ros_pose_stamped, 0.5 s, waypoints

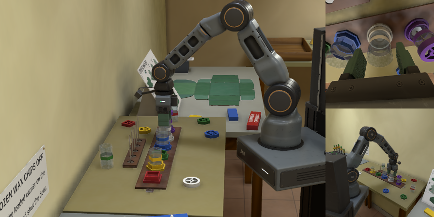R 400 -260 86, 0 0 -100, -41 -91 0, 60. Base. Camera 955 1569 758, -27 -91 -31, -95 30 -3
pose: {position: {x: 0.4005, y: -0.2601, z: 0.0864}, orientation: {x: -0.978, y: 0.210, z: 0.000, w: 0.000}}
gripper: {position: 0.0596}
base: {forward: 0.0000, left: 0.0000, turn_left: 0.000}

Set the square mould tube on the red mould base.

pose: {position: {x: 0.3882, y: -0.2846, z: 0.1442}, orientation: {x: -0.977, y: 0.215, z: -0.001, w: -0.001}}
base: {forward: -0.0001, left: 0.0000, turn_left: 0.000}
